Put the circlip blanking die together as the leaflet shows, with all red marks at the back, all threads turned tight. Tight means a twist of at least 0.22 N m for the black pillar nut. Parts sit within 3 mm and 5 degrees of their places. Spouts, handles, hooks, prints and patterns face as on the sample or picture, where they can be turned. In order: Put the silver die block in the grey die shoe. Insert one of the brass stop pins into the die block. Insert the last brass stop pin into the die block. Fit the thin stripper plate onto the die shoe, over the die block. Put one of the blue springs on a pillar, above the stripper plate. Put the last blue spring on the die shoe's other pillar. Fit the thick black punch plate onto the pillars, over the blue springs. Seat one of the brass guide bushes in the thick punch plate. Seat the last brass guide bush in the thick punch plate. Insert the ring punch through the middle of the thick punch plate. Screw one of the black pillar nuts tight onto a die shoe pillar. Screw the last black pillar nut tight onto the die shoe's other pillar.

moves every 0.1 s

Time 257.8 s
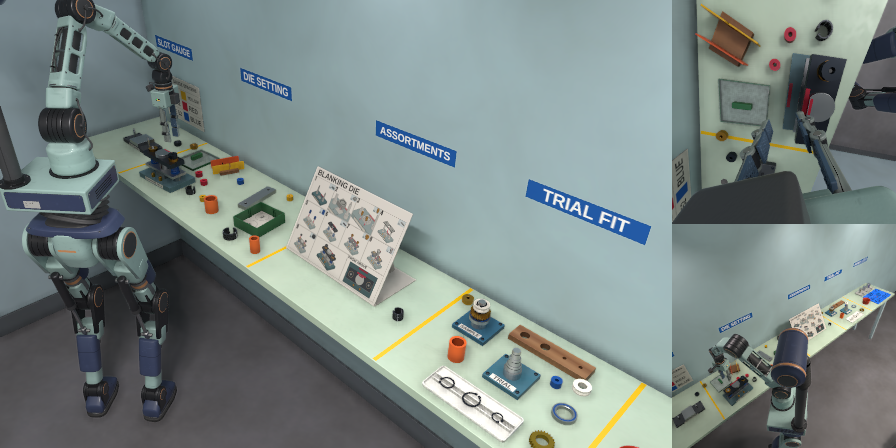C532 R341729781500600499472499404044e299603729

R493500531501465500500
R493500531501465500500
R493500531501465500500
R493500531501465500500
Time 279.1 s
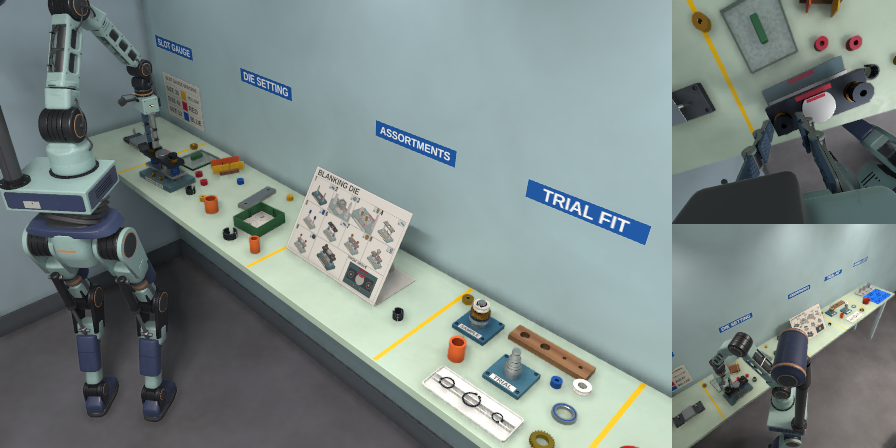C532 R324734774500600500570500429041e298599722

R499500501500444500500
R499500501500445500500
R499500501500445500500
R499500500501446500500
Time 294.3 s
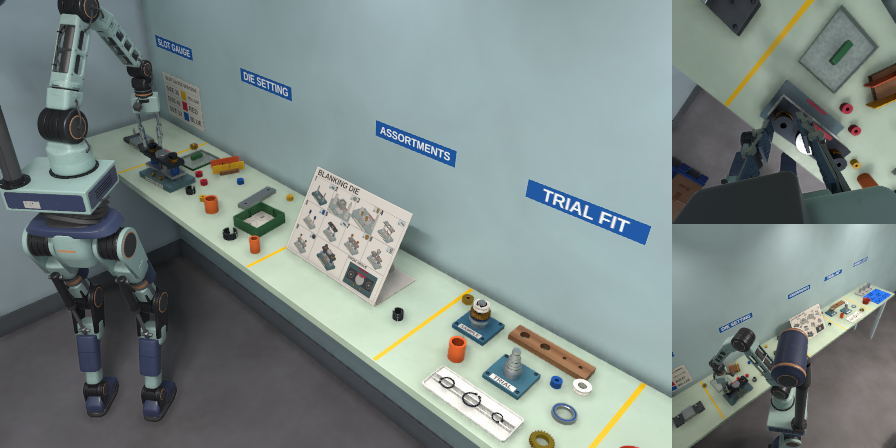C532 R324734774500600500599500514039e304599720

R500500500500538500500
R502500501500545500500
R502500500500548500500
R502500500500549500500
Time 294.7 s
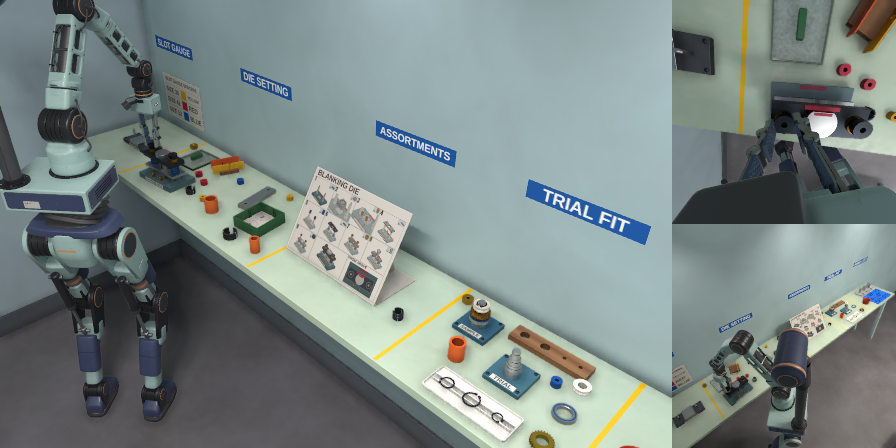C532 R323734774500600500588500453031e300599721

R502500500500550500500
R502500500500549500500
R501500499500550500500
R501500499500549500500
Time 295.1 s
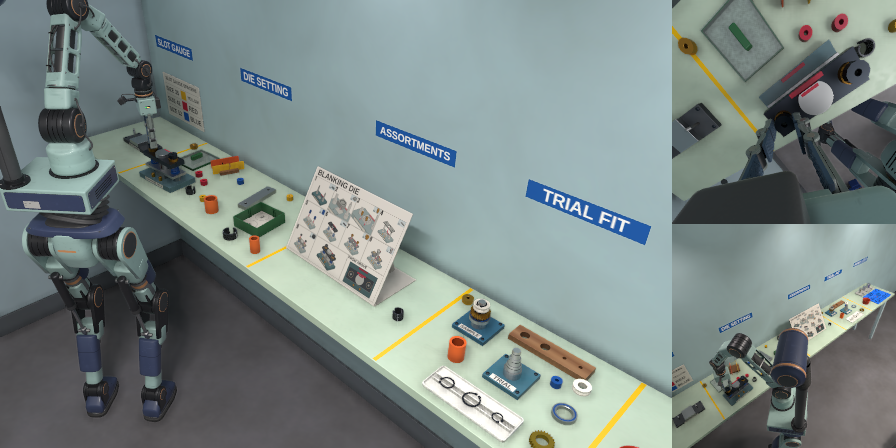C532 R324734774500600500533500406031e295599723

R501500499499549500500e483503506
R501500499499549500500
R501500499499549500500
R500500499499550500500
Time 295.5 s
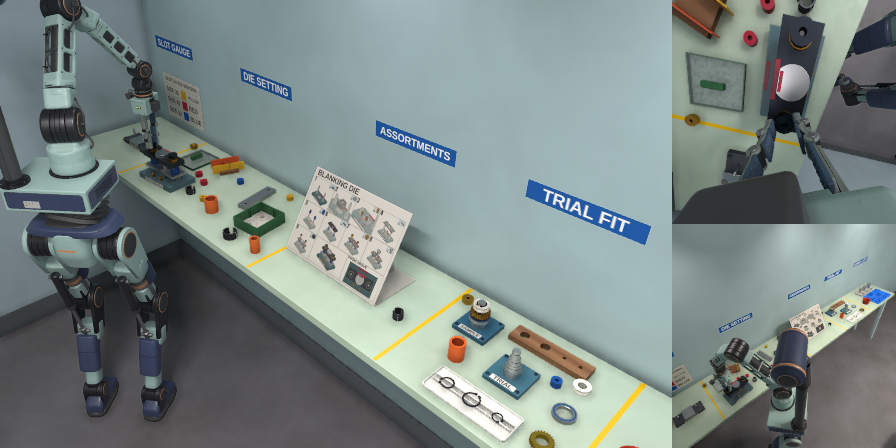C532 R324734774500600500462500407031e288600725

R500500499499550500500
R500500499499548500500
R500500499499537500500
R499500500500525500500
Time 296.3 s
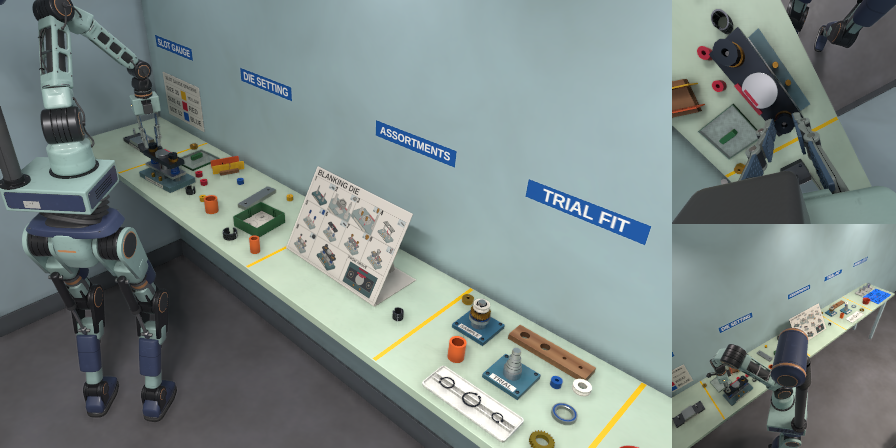C532 R324734774500600500410500456031e282603727

hold
hold
hold
R500499499
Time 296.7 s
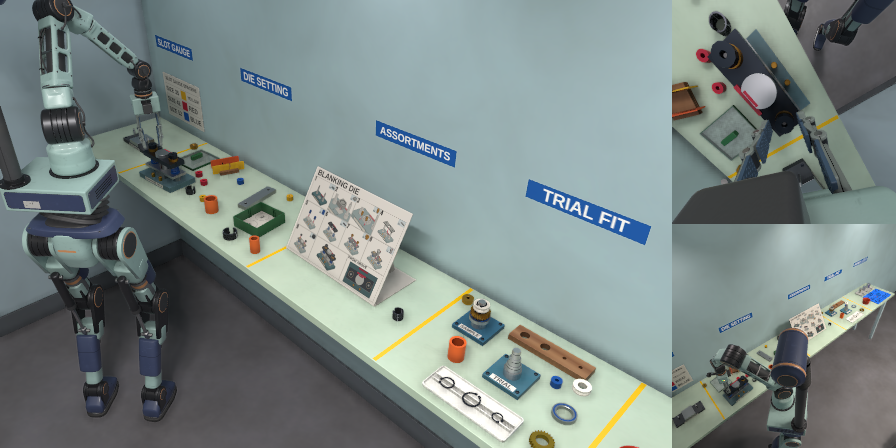C532 R324734774500600500409500459046e282603728

R500492499
R500482500
R500471500
R500464500
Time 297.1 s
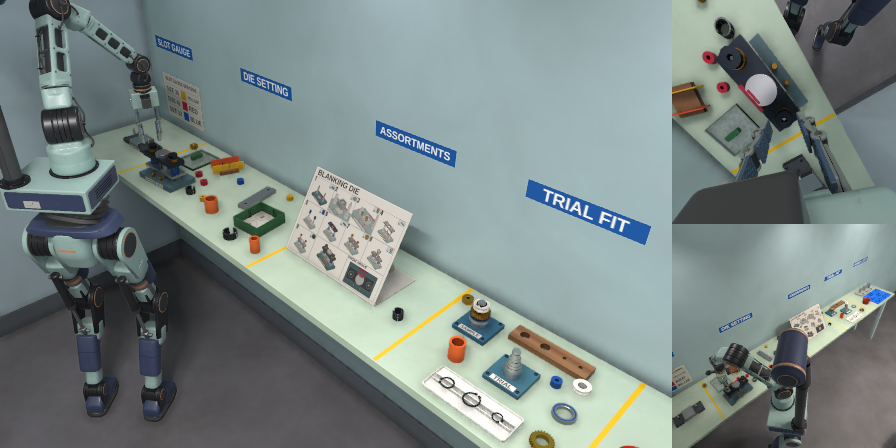C532 R324727773500600500409500459046e281600723

R501468500
R501478500
R500489500
hold
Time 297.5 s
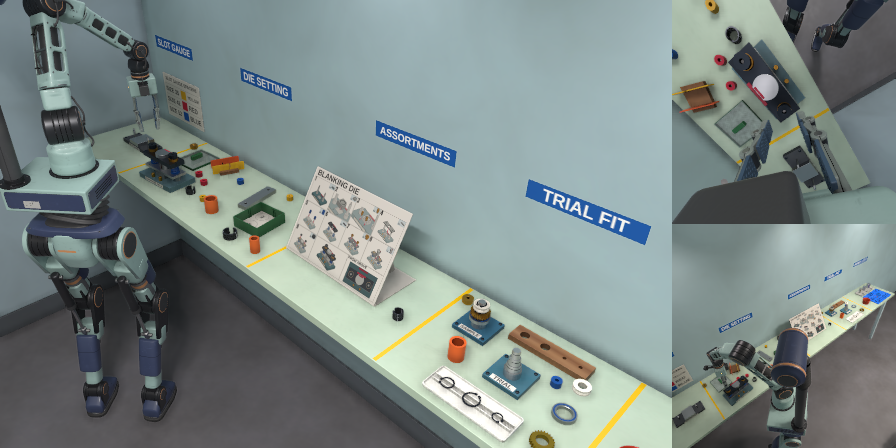C532 R324717773500600500409500459046e281596716

hold
R500500501
hold
R500500500
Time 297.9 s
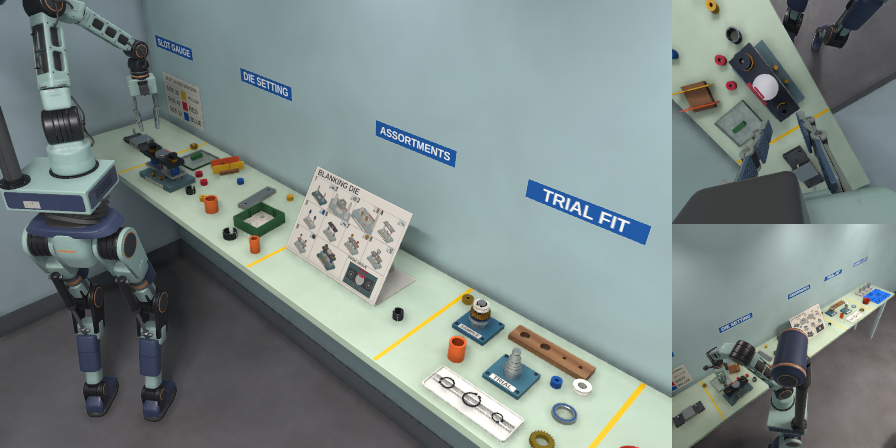C532 R324717774500600500409500459046e281596716

hold
hold
hold
hold
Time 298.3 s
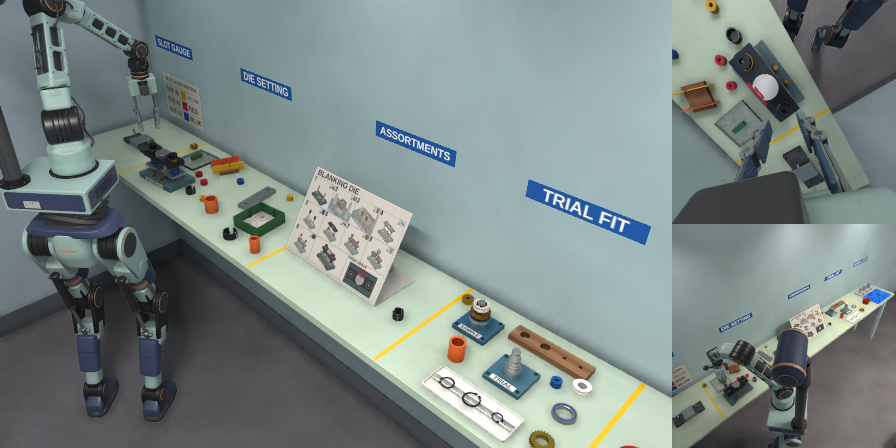C532 R324717774500600500409500459046e281596716

hold
hold
hold
hold
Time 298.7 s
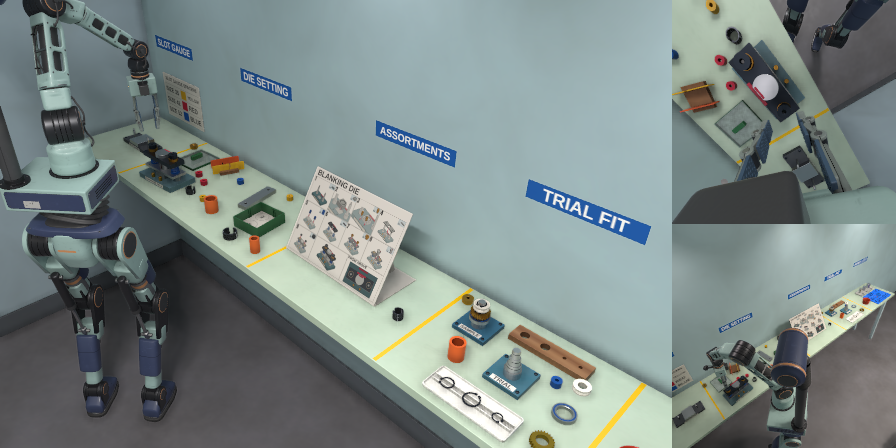C532 R324717774500600500409500459046e281596716

done
